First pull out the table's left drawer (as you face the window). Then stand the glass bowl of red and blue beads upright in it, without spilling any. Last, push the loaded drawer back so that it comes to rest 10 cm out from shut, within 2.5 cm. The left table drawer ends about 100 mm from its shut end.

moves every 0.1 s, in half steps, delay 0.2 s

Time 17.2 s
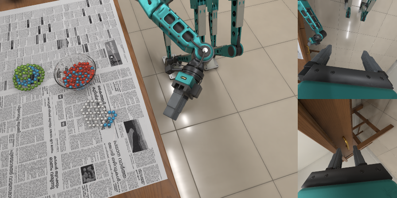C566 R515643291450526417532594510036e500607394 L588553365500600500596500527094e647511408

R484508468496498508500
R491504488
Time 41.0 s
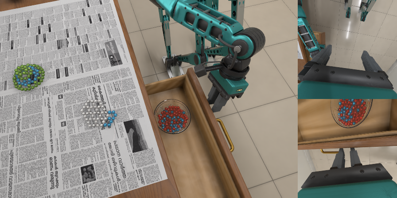C566 R549640304489594468470528591021e509594379 L588553365500600500596500527094e647511408

R404500471
R407500474
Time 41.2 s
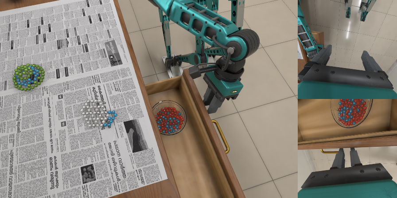C566 R542640302489594468470528591021e505593380 L588553365500600500596500527094e647511408

R424500479
R455500487
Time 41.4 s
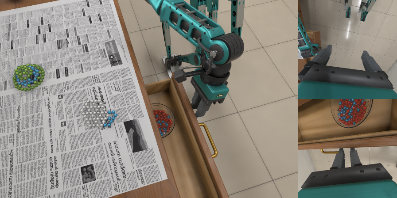C566 R530640299489594468470528591020e501592381 L588553365500600500596500527094e647511408

hold
hold
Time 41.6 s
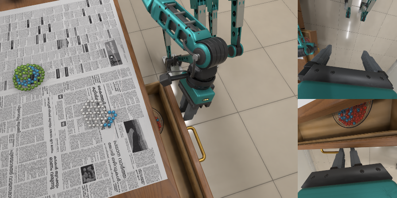C566 R525640298489594468470528591020e499591381 L588553365500600500596500527094e647511408

hold
R527494509501500502540
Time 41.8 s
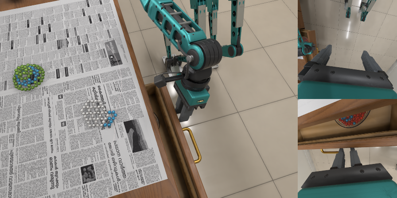C566 R524640297489594468470528591020e499591381 L588553365500600500596500527094e647511408

R558484519501500502540
R577462529500500500540
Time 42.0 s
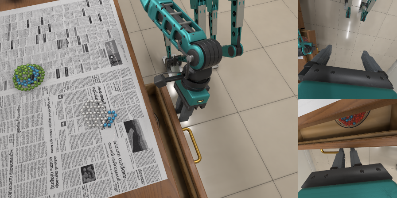C566 R529639299488594468470527591021e500591381 L588553365500600500596500527094e647511408

R578442537500500500540
R569430543500500500540
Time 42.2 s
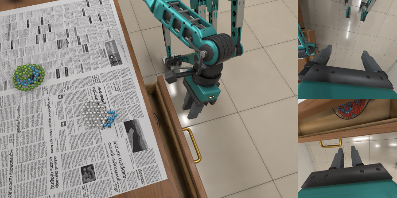C566 R537634302488594468470528591039e502592380 L588553365500600500596500527094e647511408

R558432542500500500540
R535460525500500500540
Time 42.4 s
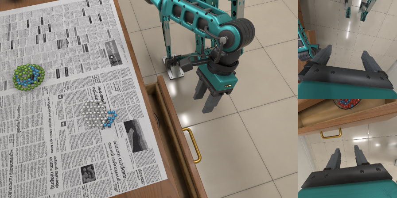C566 R544626307488594467470528591057e503591379 L588553365500600500596500527094e647511408

R512488508502500499533
hold
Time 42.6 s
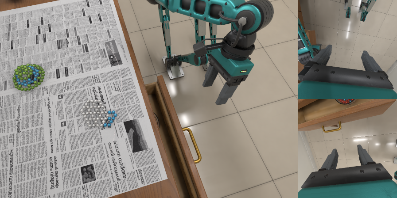C566 R547622309488594467470528591070e505590378 L588553365500600500596500527094e647511408

R499500498500500500500
hold
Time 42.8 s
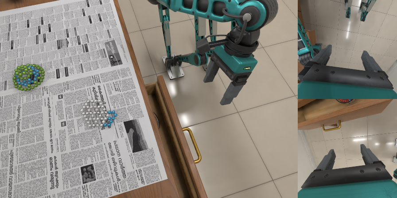C566 R547622309488594468470527591088e505590378 L588553365500600500596500527094e647511408

R500500500
hold
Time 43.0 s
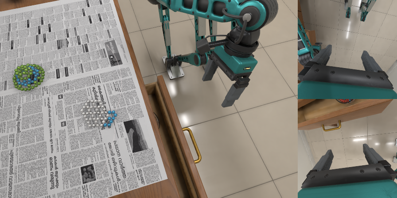C566 R547622309488594468470528591094e505590378 L588553365500600500596500527094e647511408

hold
hold
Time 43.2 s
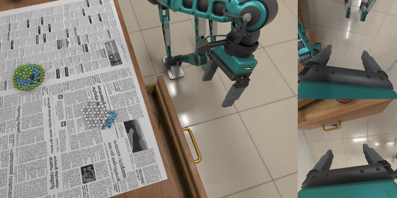C566 R547622309488594468470528591094e505590378 L588553365500600500596500527094e647511408

hold
hold
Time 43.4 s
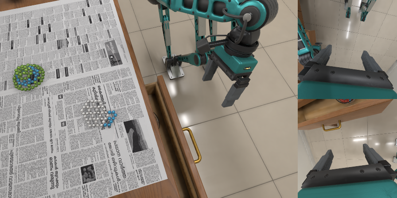C566 R547622309488594468470528591094e505590378 L588553365500600500596500527094e647511408

hold
hold
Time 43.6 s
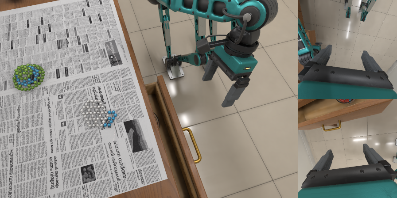C566 R547622309488594468470528591094e505590378 L588553365500600500596500527094e647511408

done
